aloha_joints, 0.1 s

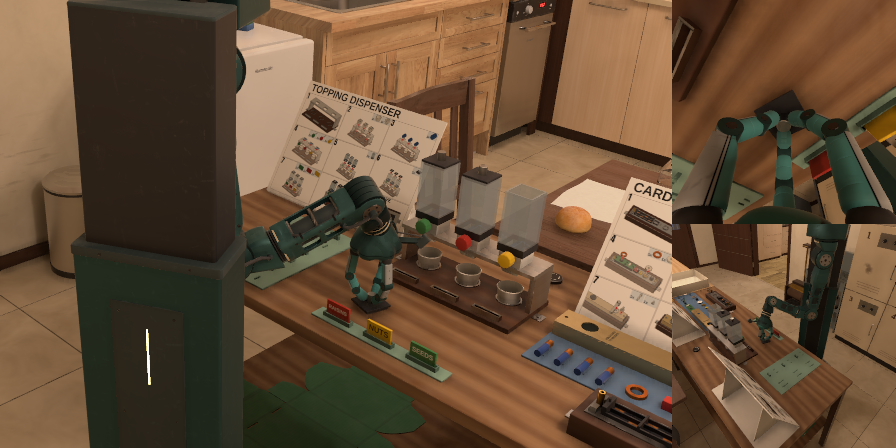R joints 61 -1 119 28 -88 141, 283 -259 31, 0 0 -100, -97 26 0, 14, tips 0 -16 153, 13 7 153, -13 8 153. Torso joints 637. Base. Camera -1170 -494 883, 88 19 -43, 24 -97 6
[1.063, -0.021, 2.082, 0.482, -1.535, 2.455, 0.09, 0.000, -0.016, 0.153, 0.013, 0.007, 0.153, -0.013, 0.008, 0.153, 0.637, 0.000, 0.000, 0.000]

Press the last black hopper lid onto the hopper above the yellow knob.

[1.063, -0.021, 2.081, 0.482, -1.534, 2.454, 0.00, 0.000, 0.001, 0.144, -0.008, -0.005, 0.139, 0.008, -0.005, 0.139, 0.637, 0.000, 0.000, 0.000]
